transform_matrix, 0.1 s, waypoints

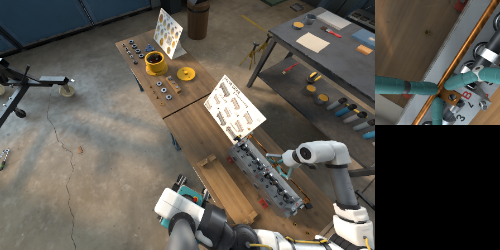R 456 -343 194, 5 -2 -100, -87 50 -5, 13, tips 0 -6 166, 15 8 167, -14 8 167. Base. Camera 95 19 1008, 39 21 -90, 46 -89 -1
matrix: -0.498 -0.866 0.046 0.456 -0.867 0.497 -0.020 -0.343 -0.006 -0.049 -0.999 0.194; gripper: 0.013; thumb: 0.000 -0.006 0.166; index: 0.015 0.008 0.167; middle: -0.014 0.008 0.167
base: 0.000 0.000 0.000

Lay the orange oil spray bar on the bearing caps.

matrix: -0.498 -0.866 0.045 0.455 -0.867 0.497 -0.020 -0.344 -0.005 -0.049 -0.999 0.194; thumb: 0.000 0.001 0.163; index: -0.018 -0.002 0.143; middle: 0.018 -0.004 0.142
base: 0.000 -0.001 0.001
